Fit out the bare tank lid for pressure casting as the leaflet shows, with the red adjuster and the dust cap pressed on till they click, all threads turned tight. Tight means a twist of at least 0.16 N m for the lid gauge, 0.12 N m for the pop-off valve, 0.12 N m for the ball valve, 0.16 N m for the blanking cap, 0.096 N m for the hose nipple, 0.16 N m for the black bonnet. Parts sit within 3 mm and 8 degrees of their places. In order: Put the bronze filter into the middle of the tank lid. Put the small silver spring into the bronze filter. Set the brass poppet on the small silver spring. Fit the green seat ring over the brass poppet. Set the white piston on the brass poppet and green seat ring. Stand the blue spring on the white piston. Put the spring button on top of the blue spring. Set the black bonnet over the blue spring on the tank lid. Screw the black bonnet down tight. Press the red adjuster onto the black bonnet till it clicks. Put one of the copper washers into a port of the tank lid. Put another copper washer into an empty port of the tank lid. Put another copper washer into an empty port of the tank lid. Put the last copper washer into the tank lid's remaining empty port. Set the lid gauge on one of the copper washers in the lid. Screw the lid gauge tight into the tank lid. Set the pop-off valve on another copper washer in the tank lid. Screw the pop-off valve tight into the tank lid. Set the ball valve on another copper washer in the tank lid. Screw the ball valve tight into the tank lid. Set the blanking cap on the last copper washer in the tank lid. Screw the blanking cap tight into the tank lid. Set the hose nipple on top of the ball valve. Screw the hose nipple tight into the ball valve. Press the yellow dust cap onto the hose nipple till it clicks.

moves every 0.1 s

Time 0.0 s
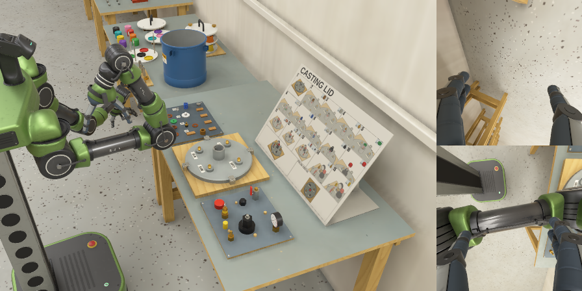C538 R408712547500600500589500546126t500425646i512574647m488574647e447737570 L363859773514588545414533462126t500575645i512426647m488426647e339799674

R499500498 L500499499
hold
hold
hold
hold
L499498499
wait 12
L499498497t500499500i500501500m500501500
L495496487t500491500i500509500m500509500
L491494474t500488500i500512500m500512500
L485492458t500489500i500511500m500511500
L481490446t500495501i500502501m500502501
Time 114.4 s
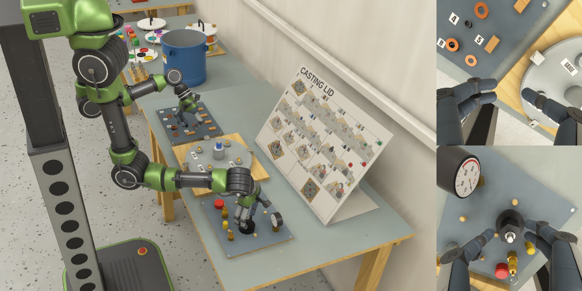C538 R529783508500600500444500417050t500466645i512533647m488533647e433728507 L470774632502600499585498447036t500527629i512474630m488474631e376728608

L458530542499485498500
L460533541499486498500
L464534536499487499500
L472533528500488499500
L481526518500491499500
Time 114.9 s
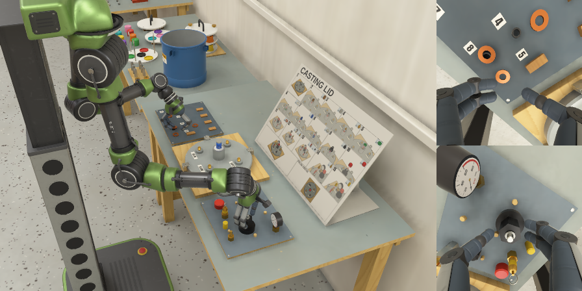C538 R529783508500600500444500417050t500466645i512533647m488533647e433728507 L455788647505600498593495464036t500527629i512474630m488474631e370727600

L490515509
L495506504
hold
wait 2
Rt500505500i500495500m500495500
hold
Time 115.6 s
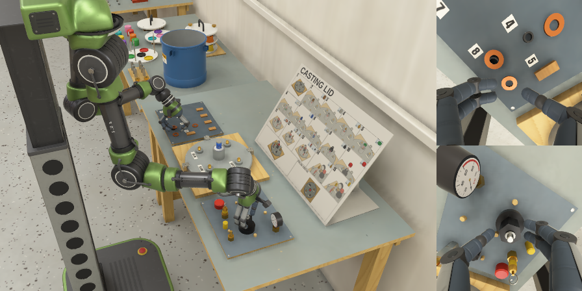C538 R529783508500600500444500417046t500468645i512531647m488531647e433728507 L453791649505600498594494467036t500527629i512474630m488474631e370727598

Ri500495500m500495500
Rt500505500i500495500m500495500
Ri500495500m500495500
Rt500505500i500495500m500495500
Rt500504500i500495500m500495500
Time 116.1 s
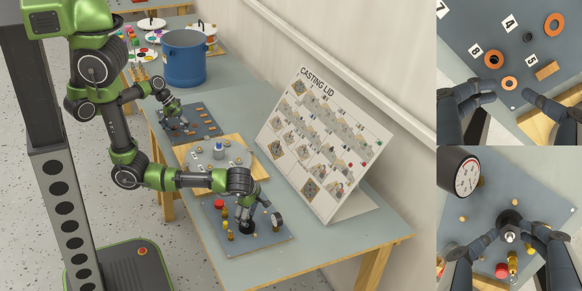C538 R529783508500600500444500417033t500475645i512524647m488524647e433728507 L453791649505600498594495467036t500527629i512474630m488474631e370727598

Rt500504500i500495500m500499500
Rt500502500i500495500m500501500
Rt500503499i500497499m500496499
Rt500509497i500493497m500492497
Rt500511496i500492497m500490497
Rt500510497m500492498
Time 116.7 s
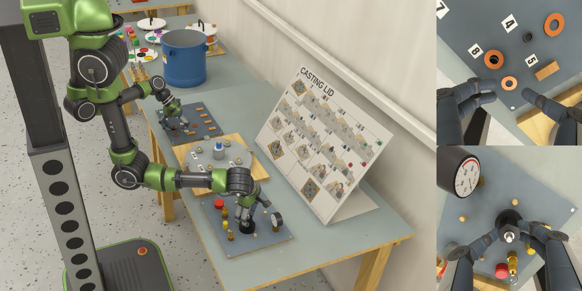C538 R529783508500600500444500417028t500477645i512522646m488522646e433728507 L453791649505600498594495467036t500527629i512474630m488474631e370727598

Rt500510497i500492498m500492498
Ri500491497
Rt500510497
Rt500511497m500491498
hold
R499498500i500490497
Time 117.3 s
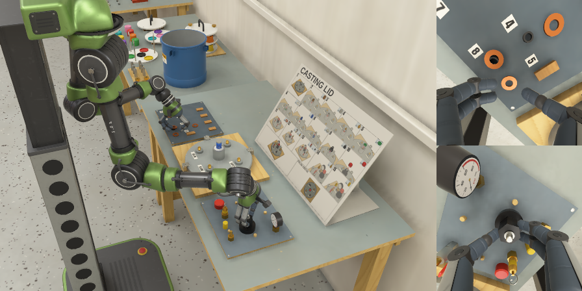C538 R529783508500600500444500417028t500477645i512522646m488522646e433728507 L453791649505600498594495467036t500527629i512474630m488474631e370727598

R499493500t500512496
R499486501500499500500
R498476507500494500500
R495468516500489501500
R492463529500484501500m500490497
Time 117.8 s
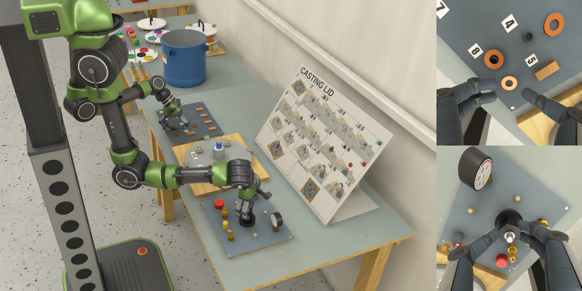C538 R528775511500600500450500413027t500478645i512522646m488522646e434728507 L453791649505600498594495467036t500527629i512474630m488474631e370727598

R488462541500481500500t500513496i500488497m500489497
R486465551500479500500
R484470556500478500500
R483475559500478500500i500488496
R483478560501478500500
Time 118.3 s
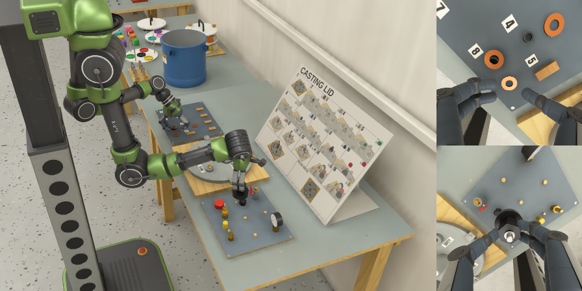C538 R522762532500600499479499402027t500478645i512521647m488521646e434728509 L453791649505600498594495467036t500527629i512474630m488474631e370727598

R483480561501478501500
R483482562501478501500
R483484562500478500500
R482486562501478500500
R482487563501478500500
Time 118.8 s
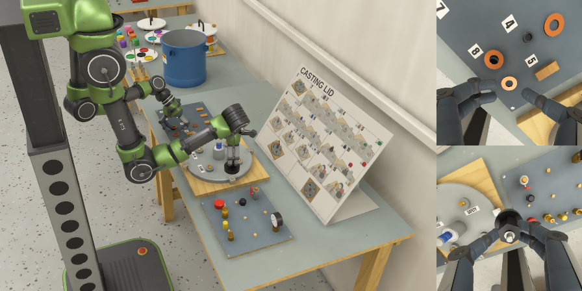C538 R514755558500600499511499401027t500478645i512521647m488521646e439727513 L453791649505600498594495467036t500527629i512474630m488474631e370727598

R482489563501478501500
R483490563501478501500
R483491563501478500500
R483493563501478500500
R482496561501478500500
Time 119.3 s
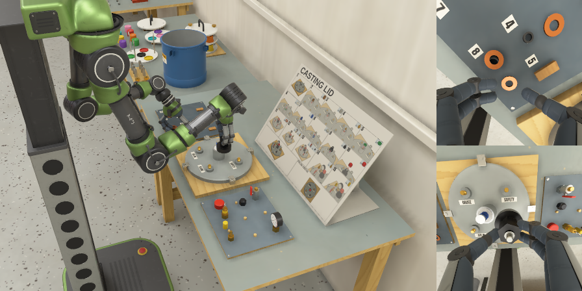C538 R507752585500600500542500409027t500478645i512521647m488521646e446725522 L453791649505600498594495467036t500527629i512474630m488474631e370727598

R484500553500481500500
R487504542500484500500
R492504526
R496502512501495500500
hold
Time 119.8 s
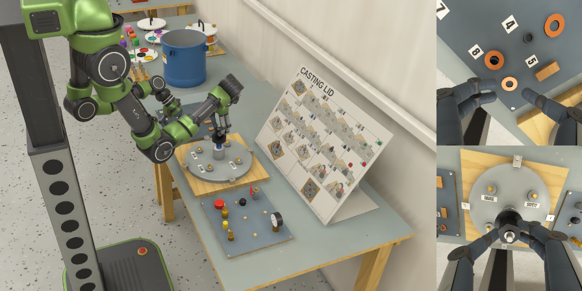C538 R503753599500600499558499418027t500478645i512521647m488521646e450722531 L453791649505600498594494467036t500527629i512474630m488474631e370727598

hold
hold
hold
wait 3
R499499498
hold
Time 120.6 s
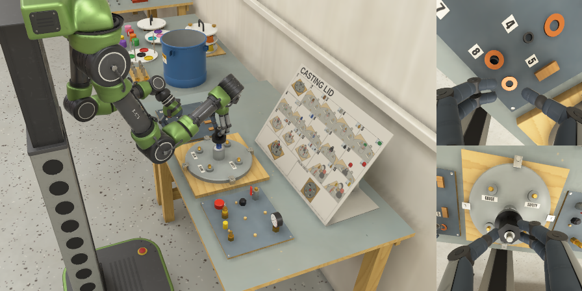C538 R503753599500600500558500418027t500478645i512521647m488521646e450722531 L453791649505600498594494467036t500527629i512474630m488474631e370727598

hold
hold
R499507498
R499515497
R499519497
R499517498
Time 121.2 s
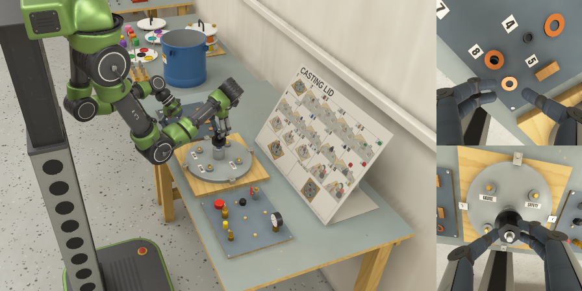C538 R503757598500600500558500418027t500478645i512521647m488521646e449722530 L453791649505600498594494467036t500527629i512474630m488474631e370727598

R499515499
R499514499
R499514499
R499513499
R499510499
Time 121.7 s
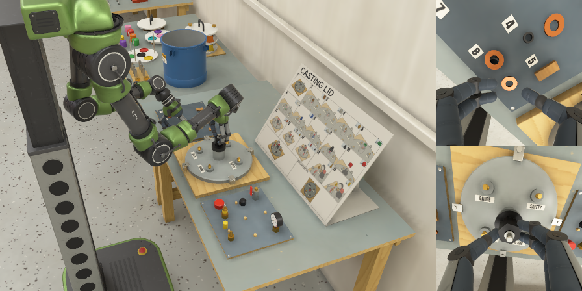C538 R503764598500600500558500418027t500478645i512521647m488521646e448723529 L453791649505600498594494467036t500527629i512474630m488474631e370727598

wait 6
R499499499
hold
hold
hold
R500500499t500508498i500493498m500495499
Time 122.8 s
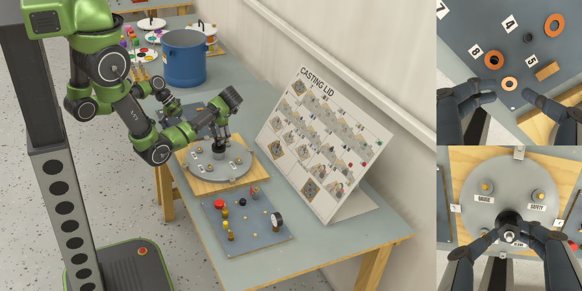C538 R503765598500600500558500418027t500477645i512521646m488520646e448723529 L453791649505600498594494467036t500527629i512474630m488474631e370727598

Rt500501500i500499500m500499500
Rt500499500i500501500m500501500
Rt500498500i500503500m500503500
Rt500497500i500504500m500504500
Rt500497500i500504500m500504500
Rt500497500
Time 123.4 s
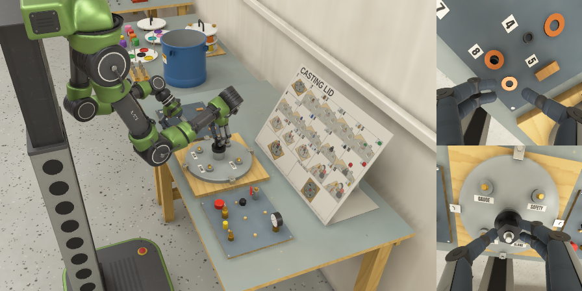C538 R503765598500600500558500418035t500473645i512525647m488524647e448723529 L453791649505600498594494467036t500527629i512474630m488474631e370727598

Rt500499500i500503500m500503500
Rt500499500
Rm500502500
R502499501
R510497506
R517496514
R519497523
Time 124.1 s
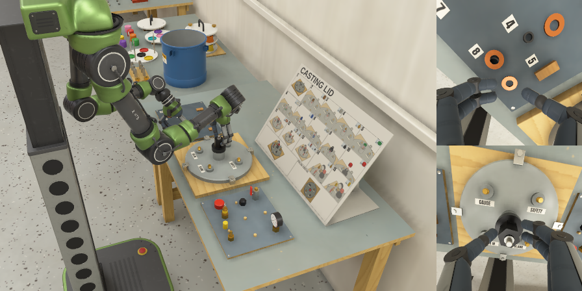C538 R506764600500600500558500418039t500471645i512528647m488528647e451722531 L453791649505600498594494467036t500527629i512474630m488474631e370727598

R509498522
R487499504
R465499484
R452499469
R456499465
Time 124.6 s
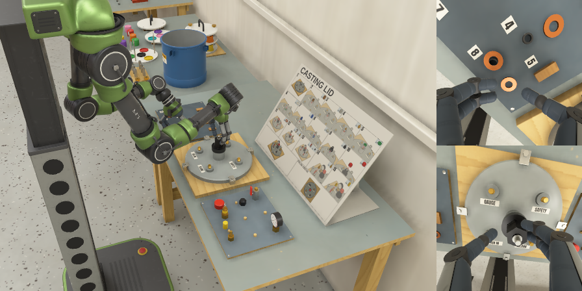C538 R501764601501600500558500418044t500471645i512531647m488533647e447723529 L453791649505600498594495467036t500527629i512474630m488474631e370726598

R483499467m500494499
R512499477i500494499m500498500
R531500494i500498500
R536501509
R536500519
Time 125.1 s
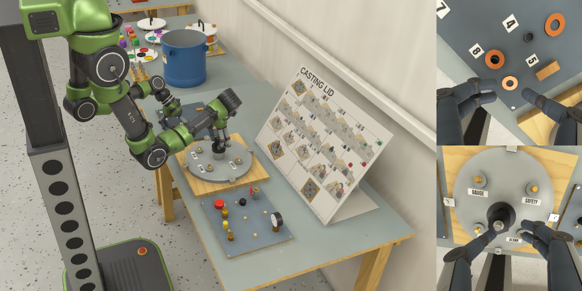C538 R502764594499600500558500419043t500468646i512528647m488528647e447724526 L453791649505600498594494467036t500527629i512474630m488474631e370727598

R532499525
R519500532t500509499
R499500530t500507499
R476499511t500502500
R459499487
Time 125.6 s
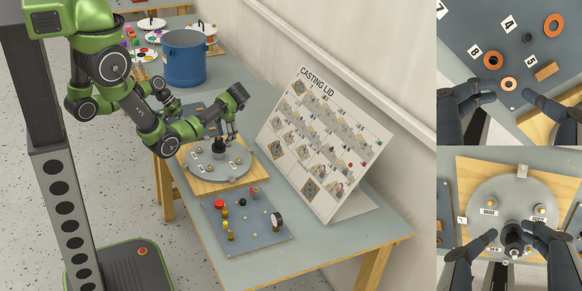C538 R508764605500600500558500418039t500472645i512528647m488528647e454720534 L453791649505600498594495467036t500527629i512474630m488474631e370727598

R449499471t500499500
R456500465t500499500
R484499467m500495499
R513499477i500494498
R532500494i500498499m500499500
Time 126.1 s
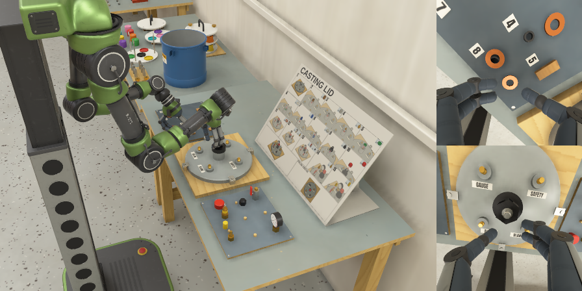C538 R497764593501600500558500418040t500471645i512528647m488528647e443725524 L453790649505600498594494467036t500527629i512474630m488474631e370727598

R536501510m500501500
R535500519
R532498526
R519499532t500509499
R499499530t500508499
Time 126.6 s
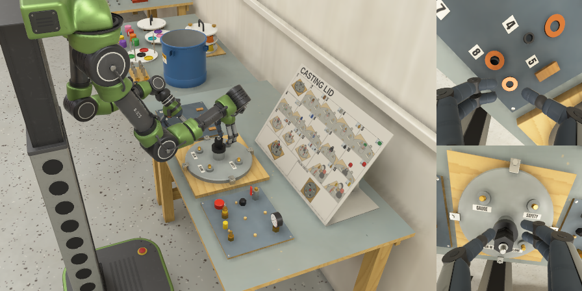C538 R510764601500600500558500418042t500470646i512527646m488529647e454720533 L453791649505600498594494467036t500527629i512474630m488474631e370727598

R475499510t500502500m500499500
R459499487
R449499471
R457500466t500499500
R484500467i500497500m500495499
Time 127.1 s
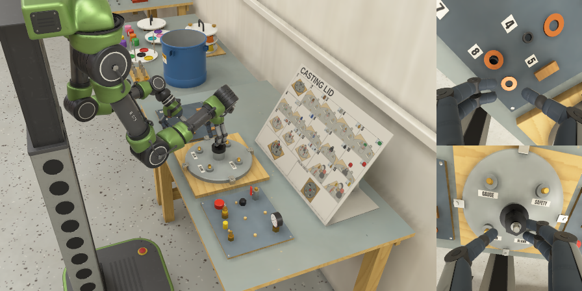C538 R497764598501600500558500418042t500472645i512533647m488529647e444725526 L453791649505600498594494467036t500527629i512474630m488474631e370726598

R513500477i500494500m500499500
R531500494i500498500
R536501510
R535499519
R532498525
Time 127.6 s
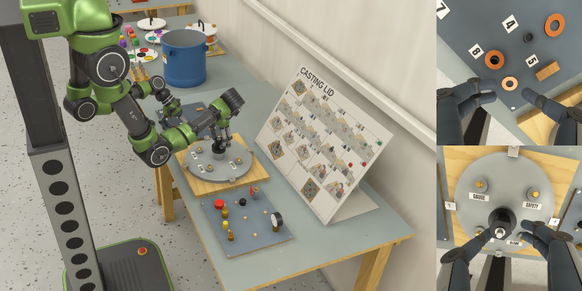C538 R505765596500600500558500419048t500463646i512527647m488528647e449723528 L453791649505600498594494467036t500527629i512474630m488474631e370727598

R519499532t500509499i500501500
R499500530t500507499
R476499511t500502500
R459499487
R449499471t500499500
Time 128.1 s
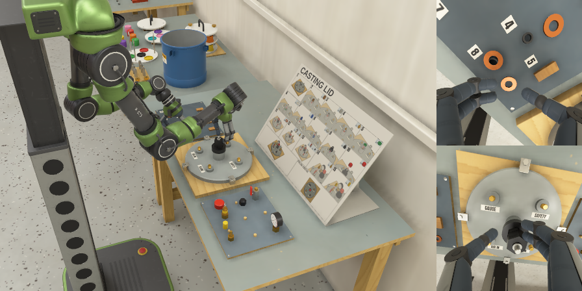C538 R505764604501600500558499418042t500472645i512528647m488533648e451721532 L453791649505600498594495467036t500527629i512474630m488474631e370727598

R456500465m500495499
R484500467m500495499
R513499477i500494499
R532500494i500498500
R536500510
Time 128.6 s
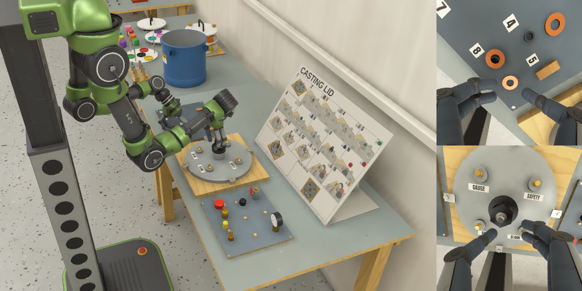C538 R500765593500600500558500418040t500471645i512528647m488528647e444725525 L453791649505600498594494467036t500527629i512474630m488474631e370727598

R536500519
R533499520
R523499511t500509499
R510499504t500508499
Rt500503500 L499499498
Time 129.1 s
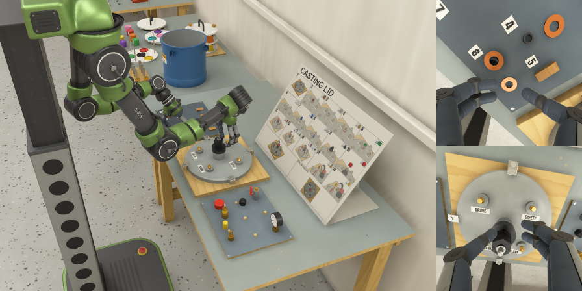C538 R511765599500600500558500418040t500471645i512528647m488528647e454720532 L453791649505600498594495467036t500527629i512474630m488474631e370727598

Rt500499500
hold
Rt500499500
hold
R500500500
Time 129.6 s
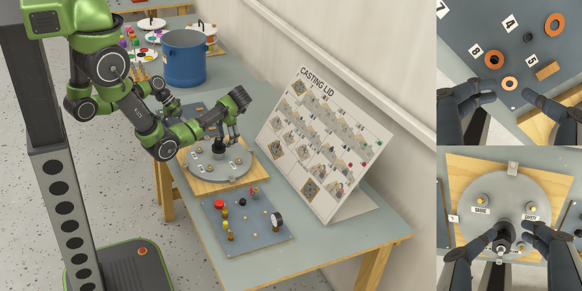C538 R511765599500600500558500418040t500471645i512528647m488528647e454720532 L453791649505600498594494467036t500527629i512474630m488474631e370727598

R500500500
hold
hold
R496500515
R492500527
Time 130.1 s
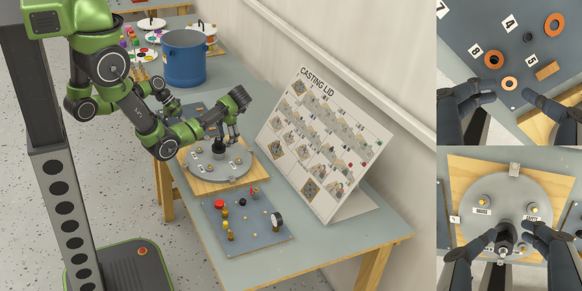C538 R511765602500600500558500418040t500471645i512528647m488528647e454720532 L453791649505600498594494467036t500527629i512474630m488474631e370727598

R478499517
R464499495
R452500474
R451499465
R475499466m500492499
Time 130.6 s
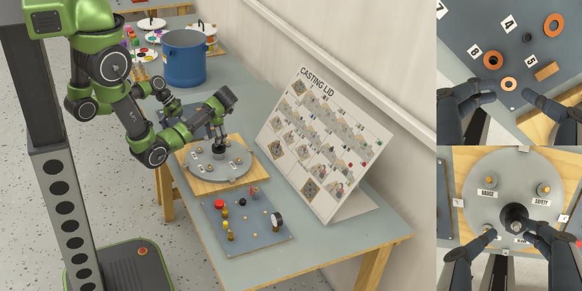C538 R496765597500600500558500418043t500471645i512532647m488529647e445724527 L453791649505600498594495467036t500527629i512474630m488474631e370726598

R503499472i500493499m500497500
R527500489m500499500
R536501506i500499500
R537500517m500501500
R534499523
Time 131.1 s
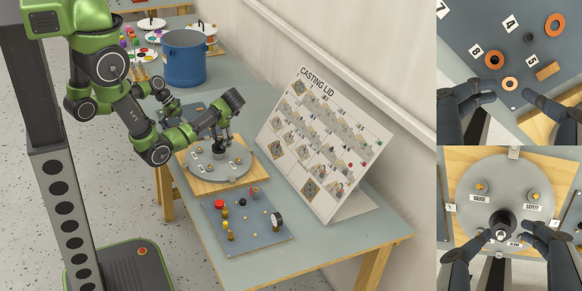C538 R506765597500600500558500419047t500464646i512528647m488528647e449723528 L453791649505600498594494467036t500527629i512474630m488474631e370727598

R523500530t500508499
R506499533t500508499
R482499517t500503500
R463498494t500500501
R451499474t500499500
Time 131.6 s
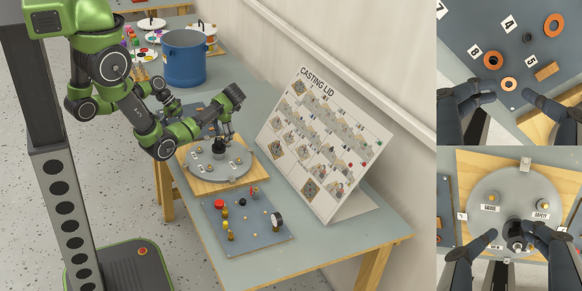C538 R504765603501600500558499418042t500472646i512528647m488534648e452721533 L453791649505600498594495467036t500527629i512474630m488474631e370727598

R451499466t500499500
R476499467m500493499
R504500473i500493499
R528500489m500499500
R536501505i500499500
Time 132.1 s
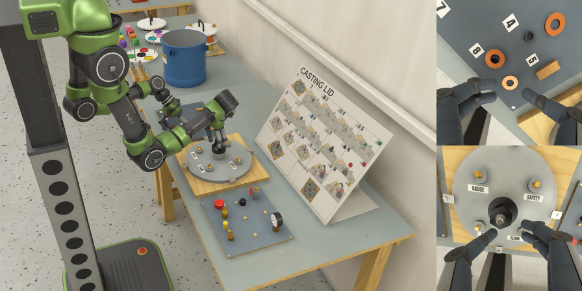C538 R501765593500600500558500418040t500471646i512528647m488528647e444725524 L453791649505600498594494467036t500527629i512474630m488474631e370727598

R536500517
R534499523
R523500530t500508499
R506499533t500508499
R482499517t500503500
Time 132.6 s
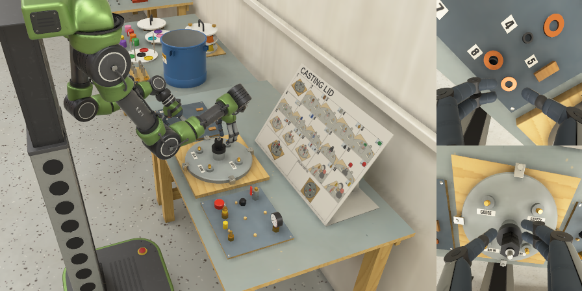C538 R510765605500600500558500418039t500472646i512528647m488528647e455720534 L453791649505600498594495467036t500527629i512474630m488474631e370727598

R463498494t500500499
R451499474t500499500
R451499466
R476499467m500493499
R505500473i500493498m500497499
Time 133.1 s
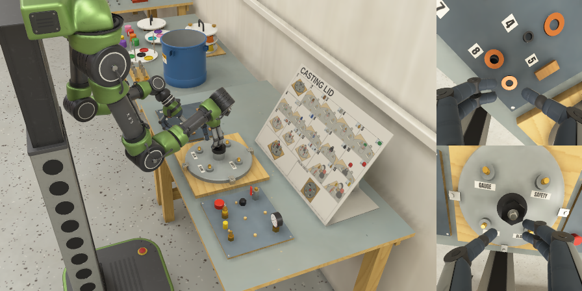C538 R495765595501600500558500418041t500471645i512529647m488528647e442725524 L453791649505600498594494467036t500527629i512474630m488474631e370726598

R528500489i500497499m500499500
R536501506
R536500517
R534499523
R523500530t500508499
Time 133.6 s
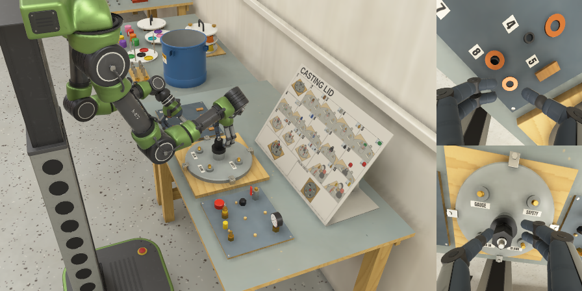C538 R509765599500600500558500419044t500467646i512528646m488528647e451722530 L453791649505600498594494467036t500527629i512474630m488474631e370727598

R506499533t500508499
R482499517t500503500
R463498494t500500499
R451499474t500499500
R451499466
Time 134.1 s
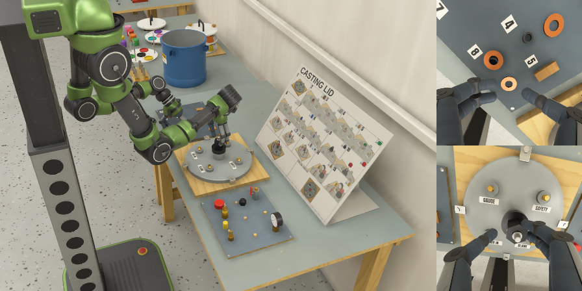C538 R500765600501600500558499418044t500471645i512533647m488532647e448723530 L453791649505600498594494467036t500527629i512474630m488474631e370726598

R476499467m500493498
R504500473m500497499
R528500489m500499500
R536501506
R536500517
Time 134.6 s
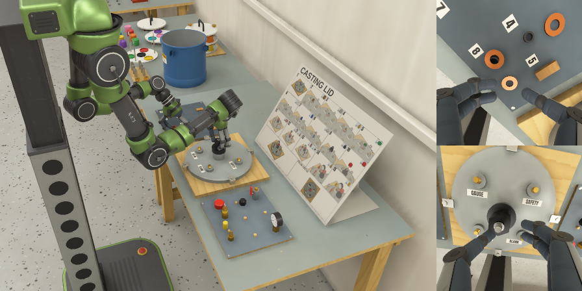C538 R503766594499600500558500419045t500466646i512528646m488528647e446724526 L453791649505600498594494467036t500527629i512474630m488474631e370727598

R533499521
R519499519t500508499
R500499514t500509499
R483499503t500503500
R476499494t500500499
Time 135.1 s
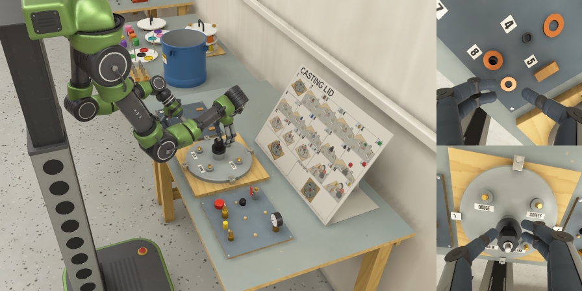C538 R507766600500600500558500418039t500472645i512528646m488528647e452721531 L453791649505600498594495467036t500527629i512474630m488474631e370727598

R481499491t500499500
hold
hold
hold
hold
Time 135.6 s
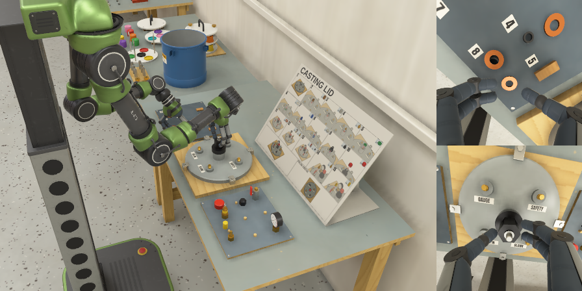C538 R503766599500600500558500418040t500471645i512528646m488528647e448723529 L453791649505600498594494467036t500527629i512474630m488474631e370727598

hold
hold
hold
R498499499
hold
R499499499
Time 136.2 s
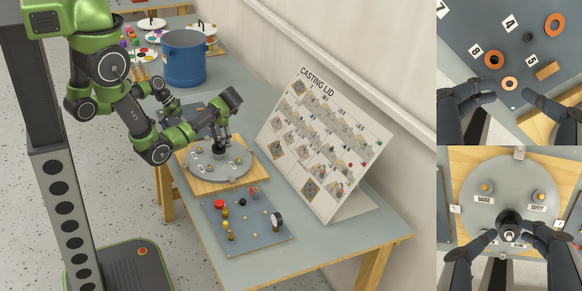C538 R503765599500600500558500418040t500471645i512528646m488528647e448723529 L453791649505600498594494467036t500527629i512474630m488474631e370727598

hold
hold
R499499499500497500500
R499499499500493500500
R499500499500488500500
R499500500500484500500
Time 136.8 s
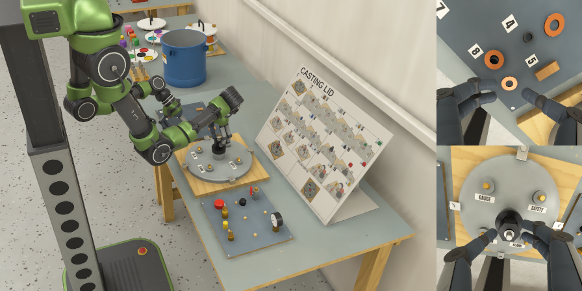C538 R503765598500600500563500422040t500471645i512528646m488528647e449723529 L453791649505600498594494467036t500527629i512474630m488474631e370727598

R498500500500482500500
R498500500500481500500
R498500500500483500500
R499500500500487500500
R499500499500492501500
